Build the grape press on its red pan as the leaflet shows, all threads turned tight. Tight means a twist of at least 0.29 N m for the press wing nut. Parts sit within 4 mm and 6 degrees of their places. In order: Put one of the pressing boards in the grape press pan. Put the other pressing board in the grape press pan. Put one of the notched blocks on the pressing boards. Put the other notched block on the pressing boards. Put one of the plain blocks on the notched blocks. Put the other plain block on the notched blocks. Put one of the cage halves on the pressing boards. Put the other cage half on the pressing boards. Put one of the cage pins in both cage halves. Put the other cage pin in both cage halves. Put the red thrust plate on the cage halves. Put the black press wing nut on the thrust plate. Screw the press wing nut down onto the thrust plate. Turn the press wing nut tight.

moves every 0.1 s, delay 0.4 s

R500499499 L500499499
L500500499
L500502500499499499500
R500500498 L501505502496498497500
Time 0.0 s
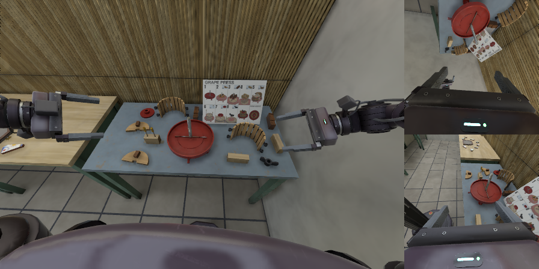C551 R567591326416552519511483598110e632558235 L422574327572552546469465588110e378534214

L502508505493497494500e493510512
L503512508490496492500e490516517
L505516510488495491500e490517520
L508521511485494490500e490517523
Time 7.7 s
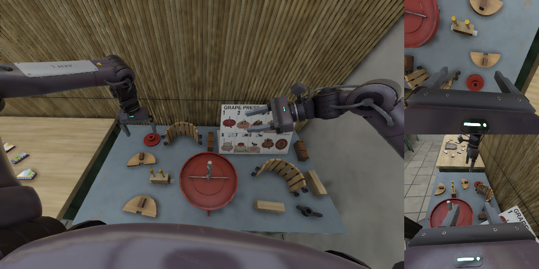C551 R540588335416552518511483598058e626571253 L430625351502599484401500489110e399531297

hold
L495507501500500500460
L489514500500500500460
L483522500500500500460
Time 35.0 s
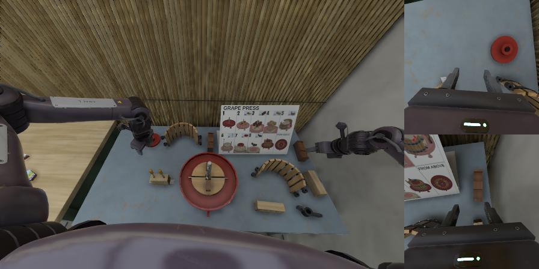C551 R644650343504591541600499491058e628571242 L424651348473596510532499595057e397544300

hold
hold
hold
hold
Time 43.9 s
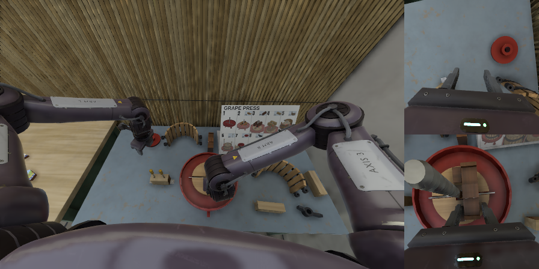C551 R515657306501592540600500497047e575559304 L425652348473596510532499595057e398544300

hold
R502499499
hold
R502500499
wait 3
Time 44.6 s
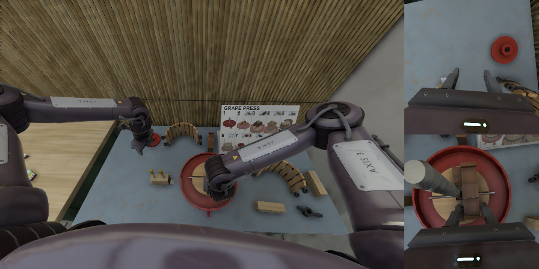C551 R516656306501592540600500497047e575559304 L425652348473596510532499595057e398544300

R501489498e498486502
R502478498e496473501
R509468500e503461499
R517464503500501500511e515456493
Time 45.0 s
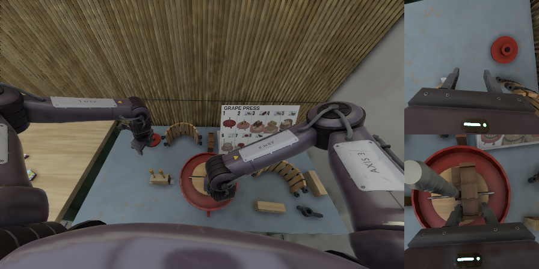C551 R516657306501592540600500497047e576559304 L425652348473596510532499595057e398544300

R523470517e533466486
R524480532499501500500e538481483
R516490545499501500500e528492487
R504496552499501500500e511499495
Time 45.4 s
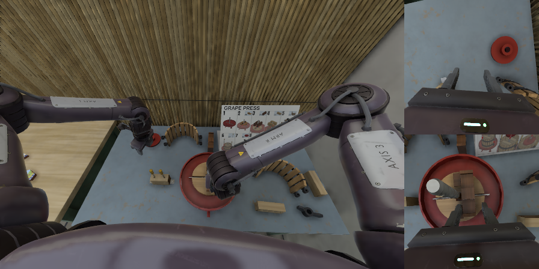C551 R520644307501591541600500497047e578543303 L425651348473596510532499595057e398544300

R494502552500501500500e495504503
R488506551500501500500e485507508
R485511548500501500500e478511511
R483514546
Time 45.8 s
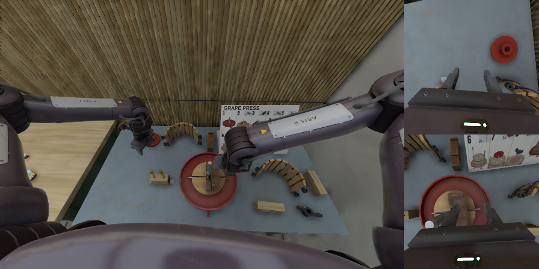C551 R526639322502592539600500496058e587538298 L424651348473596510532499595057e397544300

R483518540
R485520533501501501500
R488518522
R492513513
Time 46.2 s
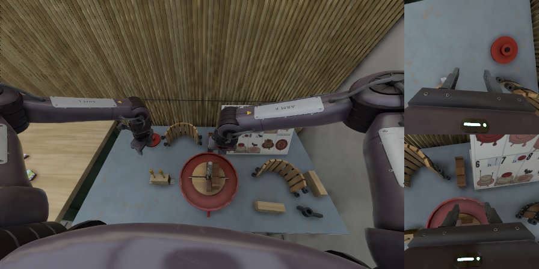C551 R520644347503592538600500494058e580542302 L424652348473596510532499595057e398544300

R496507505500500500500
hold
hold
hold
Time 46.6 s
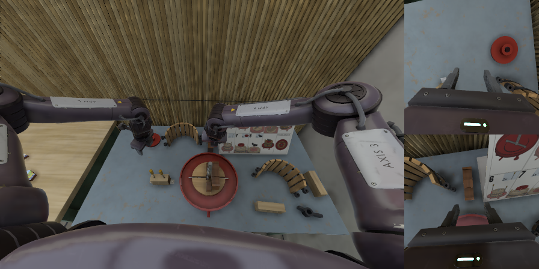C551 R514651358502592539600500493058e572548304 L425652347473596510532499595057e398544299

hold
hold
R501507501
R500516504
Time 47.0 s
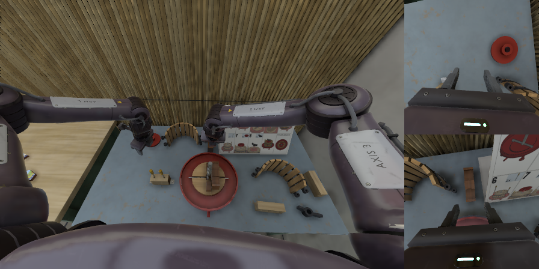C551 R513652359502592539600500493058e570549305 L425651347473596510532499595057e397544299

R499524508
R499528511
R500529510
R501528509
R501524508501500500500
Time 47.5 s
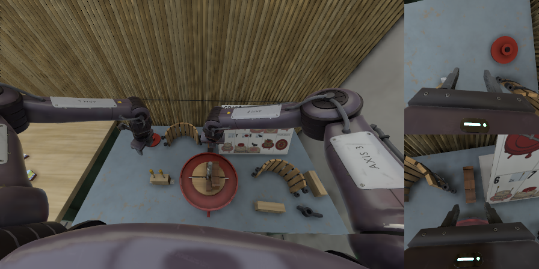C551 R513657361502592538600500493058e569552305 L425652347473596510532499595057e397544300

R502519506
R501514505
R502511504
R501506501
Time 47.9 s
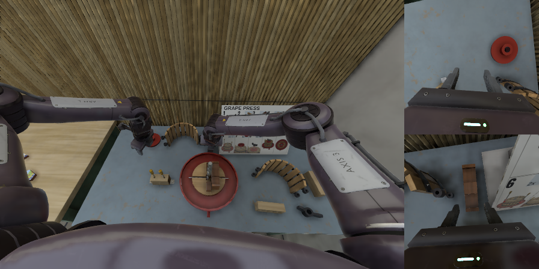C551 R513671366503592539600500493058e562563305 L425652347473596510532499595057e398544299

hold
hold
R501498499500500500460
R501499499500500500460
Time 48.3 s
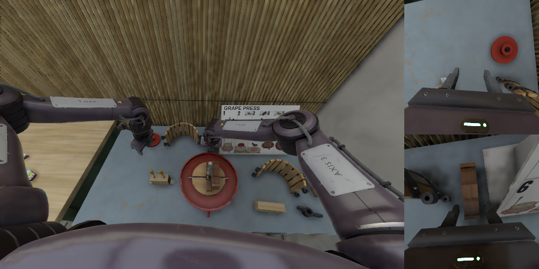C551 R513676368503592539600500493058e560566304 L425652347473596510532499595057e398544299

R501499499500500500460
hold
hold
R501499499500500500460
R501499499500500500465
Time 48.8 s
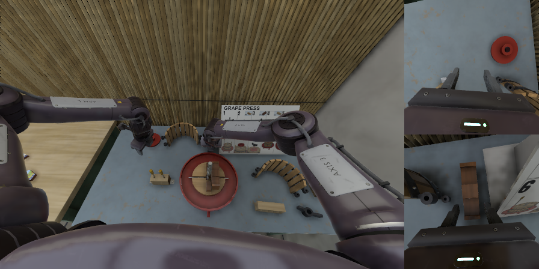C551 R513676368503592539600500493058e559567304 L425652347473596510532499595057e398544299

hold
hold
hold
hold
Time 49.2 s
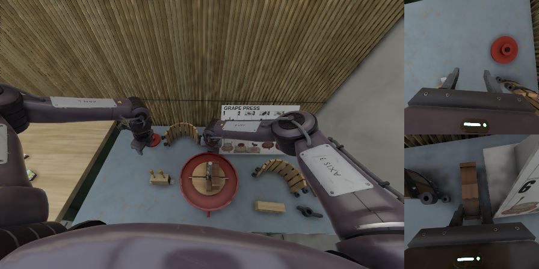C551 R513676368503592539600500493034e559567304 L425652347473596510532499595057e398544299

hold
R501491498e499493501
R501481497
R501470496
R500463491
R498458483
R494458475
R489462469500499500500
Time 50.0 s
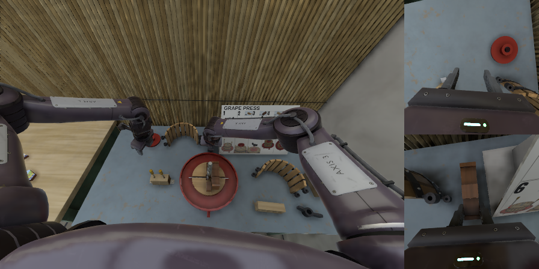C551 R513671367503592538600500493034e562561305 L425652347473596510532499595057e398544299

R485466465e500479500
R481471462e494483500
R478476460500499500500e490486500
R476480459e485491501
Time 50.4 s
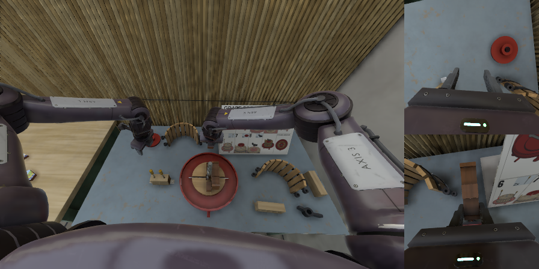C551 R511654360503592539600500493034e568550305 L425651347473596510532499595057e397544299

R476484458
R478489456500499500500
R481494454e474489499
R488502452e475491499
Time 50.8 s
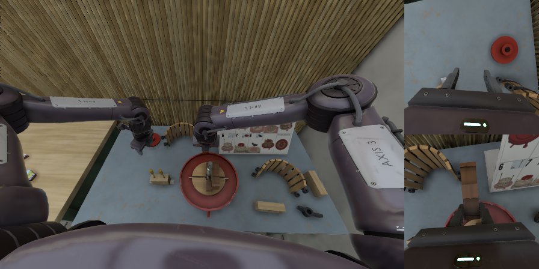C551 R503643345502592539600500495034e566544305 L424651347473596510532499595057e397544299

R495510453500499500500e477494498
R505517460e482496498
R512519468e489502499
R513515478
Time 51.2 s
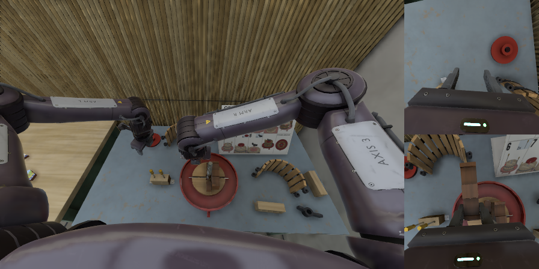C551 R493638324502592539600500496034e555539305 L425652347473596510532499595057e398544300

R511511486
R506505494
R502501497
hold
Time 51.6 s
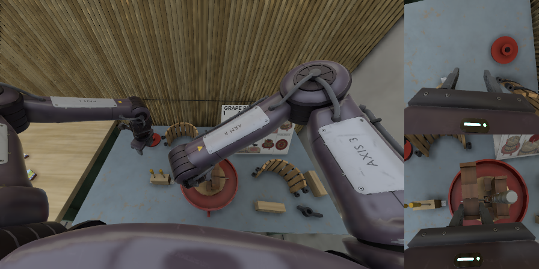C551 R495645308501592539600500497034e550539305 L425651348473596510532499595057e398544300

hold
R505505498501499500500
R509511498
R509514498
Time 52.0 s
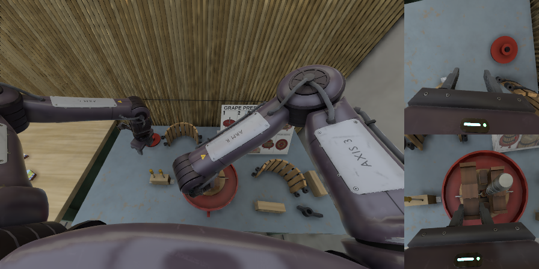C551 R497648306501592538600500497034e550540305 L425651348473596510532499595057e398544300

R505514499
R502512499
R501508499
R501504499
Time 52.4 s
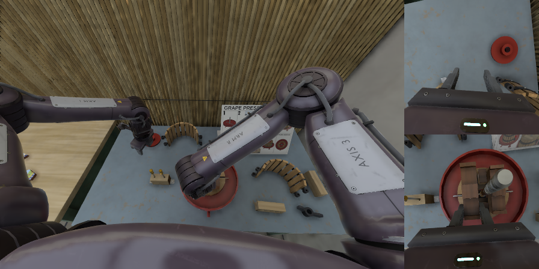C551 R499650306501592539600500497034e551542305 L425651348473596510532499595057e398544300

hold
hold
R501500498500500500513
hold
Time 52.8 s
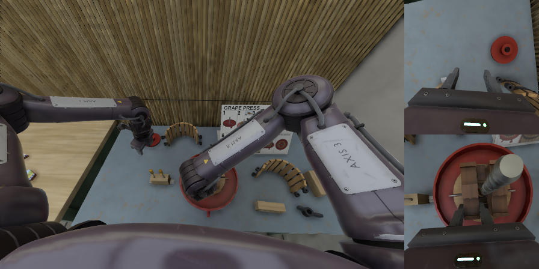C551 R500656306501592539600500497034e551545305 L425651348473596510532499595057e398544300

hold
hold
hold
hold
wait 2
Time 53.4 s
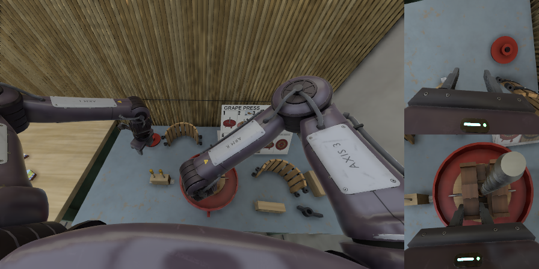C551 R500656306501592539600500497034e551546305 L425651348473596510532499595057e398544300

R501490500 L510499498
R502479499 L520499497
R510473497500499500500 L530499495
R521472496500498500511 L538499494
R536480497500496500500 L540500494
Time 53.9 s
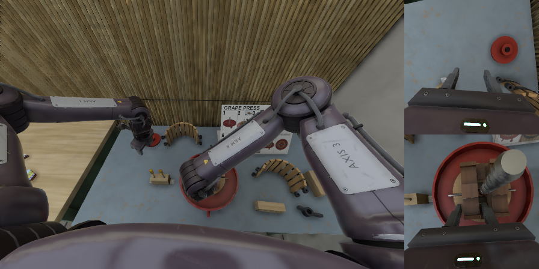C551 R500656306501592539600500497047e551546306 L425651348473596510532499595057e398544300

R547489500499495500500e553482491 L537500495
R552495504499495500500e560483485 L529499497
R551496507500494500500e567490478 L519499497
R550497508500494500500e576504469 L509499498
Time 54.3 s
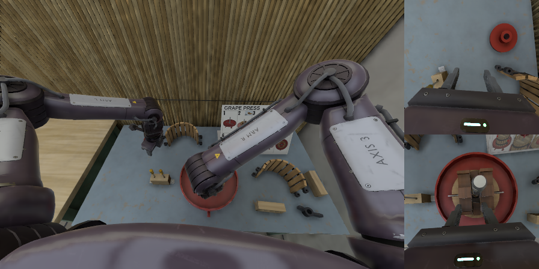C551 R507645305500592539600500500047e558538305 L439651346473596510532499595057e405544305

R550498510499495500500e575511460 L503499498
R550499513499496500500e573517449
R549499515500496500500e567527441
R550499515500495500500e556530436
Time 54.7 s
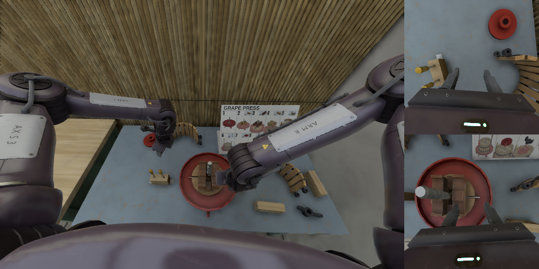C551 R528642308497592538600500509058e583532298 L449652345473596510532500595057e412545310

R550499516500495500500e541528440
R550499515500496499500e528524446
R550499515500497499500e518516456
R549498515500497500500
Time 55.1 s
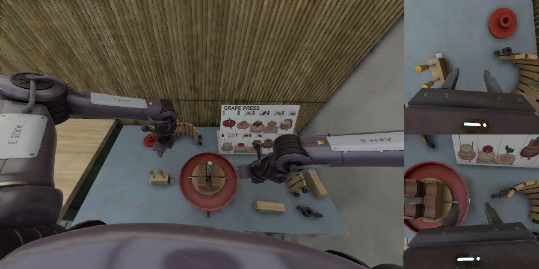C551 R549642314494593537599500515058e615539277 L449652345473596510532499595057e413546310

R549497514500496500500
R550497511500496499500
R549498509500497499500
R545497506500498500500
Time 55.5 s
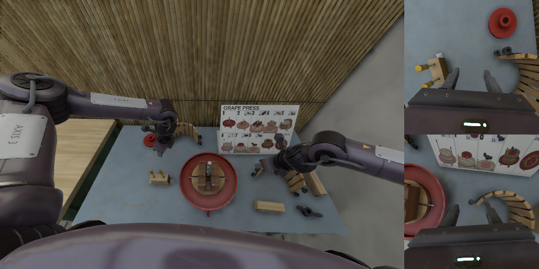C551 R574642322492593536598500521058e630550248 L449652345473596510532499595057e413546310

R540497504500498500500
R530497502
R520498500
R509498499
